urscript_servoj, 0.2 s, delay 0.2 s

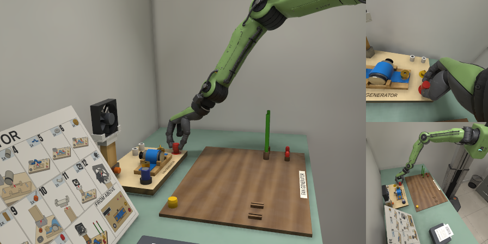R joints -62 76 67 -16 164, 168 -743 52, 31 -1 -95, -3 -100 0, 17, tips 14 30 124, 25 62 126, 6 62 125, -10 43 56. Torso joints 840. Base. Camera 1007 -65 428, -76 -59 -27, -60 80 -3
servoj([-1.0844, 1.3253, 1.1623, -0.2750, 2.8627])
rq_move(209)
set_thumb([0.014, 0.030, 0.124])
set_index([0.025, 0.062, 0.126])
set_middle([0.006, 0.062, 0.125])
set_ring([-0.010, 0.043, 0.056])
set_torso([0.840])
set_base([0.000, 0.000, 0.0000])

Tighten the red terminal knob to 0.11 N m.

servoj([-1.0806, 1.3284, 1.1414, -0.2305, 2.7871])
rq_move(178)
set_thumb([0.015, 0.023, 0.124])
set_index([0.024, 0.070, 0.125])
set_middle([0.006, 0.069, 0.125])
set_ring([-0.010, 0.042, 0.058])
set_base([0.000, 0.000, -0.0003])
